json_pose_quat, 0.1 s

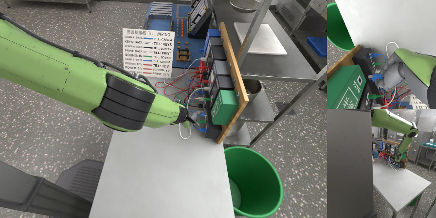R 298 -694 1022, 74 -63 -24, -13 20 -97, 2, tips 17 35 124, 16 60 125, 7 45 63, -10 43 56. Base. Camera -160 -592 1628, 60 8 -79, 16 -99 2
{"arm": {"position": [0.298, -0.694, 1.022], "rotation": [0.280, -0.307, 0.724, -0.551], "gripper": 0.002, "thumb": [0.017, 0.035, 0.124], "index": [0.016, 0.060, 0.125], "middle": [0.007, 0.045, 0.063], "ring": [-0.010, 0.043, 0.056]}, "base": [0.000, 0.000, 0.000]}

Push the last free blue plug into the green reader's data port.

{"arm": {"rotation": [0.282, -0.308, 0.723, -0.550], "gripper": 0.000, "thumb": [0.018, 0.044, 0.121], "index": [0.018, 0.050, 0.122], "ring": [-0.010, 0.042, 0.056]}}
